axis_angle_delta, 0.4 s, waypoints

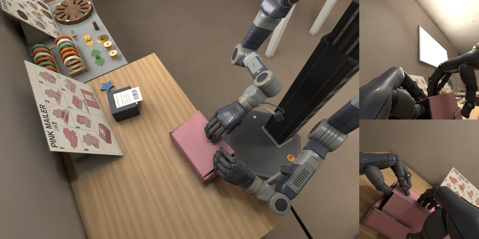R 463 20 114, 35 1 -94, 94 3 35, 67, tips 15 6 124, 21 88 125, 4 88 126, -12 88 122, -27 89 109. L 501 74 124, 6 -96 -28, -55 20 -81, 4, tips 11 -26 125, 21 -44 123, 4 -47 124, -12 -49 121, -28 -49 109. Base. Camera 728 247 832, -21 -44 -87, -87 50 -5

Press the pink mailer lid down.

right position: 0.0 0.0 -0.1; rotation: 0.12 0.98 0.15 0.2; gripper: 6.7; thumb: 0.0 0.0 0.0; index: -0.1 -0.1 0.0; middle: 0.0 -0.1 -0.1; ring: 0.0 0.0 0.0; little: 0.0 0.1 0.0
left position: 0.0 0.0 0.0; rotation: 0.47 0.87 -0.15 0.3; gripper: 2.6; thumb: 0.3 0.9 -0.1; index: 0.0 -1.9 0.3; middle: 0.0 -1.8 0.1; ring: 0.0 -1.5 0.0; little: -0.1 -2.1 0.1
